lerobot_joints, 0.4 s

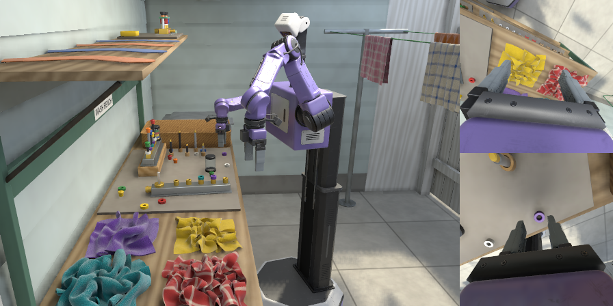R joints 113 119 54 137 38 106 19, 285 -413 84, -1 0 -100, -51 -86 0, 43. L joints 157 -14 -42 112 49 -73 -31, 404 426 291, 0 0 -100, 0 100 0, 94. Torso joints 814. Base. Camera 823 1552 749, -27 -90 -33, -96 28 0
{"right_j1.pos": 112.9, "right_j2.pos": 119.2, "right_j3.pos": 53.9, "right_j4.pos": 136.9, "right_j5.pos": 37.6, "right_j6.pos": 106.3, "right_j7.pos": 18.6, "right_grip.pos": 46, "left_j1.pos": 157.1, "left_j2.pos": -14.1, "left_j3.pos": -41.6, "left_j4.pos": 112.5, "left_j5.pos": 49.1, "left_j6.pos": -72.8, "left_j7.pos": -31.2, "left_grip.pos": 100, "t1.pos": 814.4, "forward.pos": 0.0, "left.pos": 0.0, "turn_left.pos": 0.0}

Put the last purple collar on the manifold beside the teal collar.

{"right_j1.pos": 112.1, "right_j2.pos": 120.8, "right_j3.pos": 48.9, "right_j4.pos": 136.6, "right_j5.pos": 35.4, "right_j6.pos": 100.9, "right_j7.pos": 20.6, "right_grip.pos": 46, "left_j1.pos": 157.1, "left_j2.pos": -14.1, "left_j3.pos": -41.6, "left_j4.pos": 112.5, "left_j5.pos": 49.1, "left_j6.pos": -72.7, "left_j7.pos": -31.2, "left_grip.pos": 100, "t1.pos": 814.4, "forward.pos": 0.1, "left.pos": 0.0, "turn_left.pos": 0.0}
